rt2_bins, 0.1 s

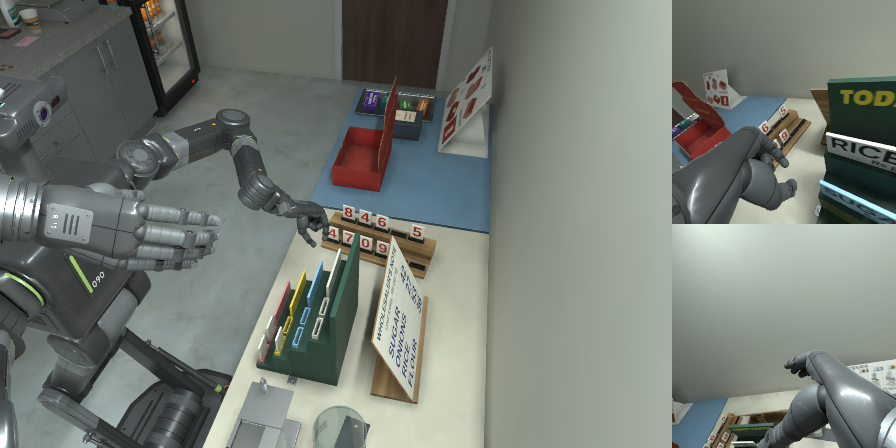R 409 -153 730, 20 78 -60, 97 -23 3, 96, tips 15 -12 123, 21 106 124, 4 106 125, -13 107 122, -28 104 102. L 425 322 207, 30 -16 -94, -64 -76 -8, 9, tips 15 -30 124, 15 -63 125, 6 -43 74, -10 -40 66, -22 -39 59. Base. Camera 710 -496 1106, -20 69 -70, 96 27 -1

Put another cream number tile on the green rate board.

0 128 128 128 128 128 128 0 128 128 128 128 128 128 128 128 128 128 128 128 128 128 128 128 139 125 129 126 142 233 128 128 128 128 128 128 128 128 128 128 128 128 128 128 128 128 128 128
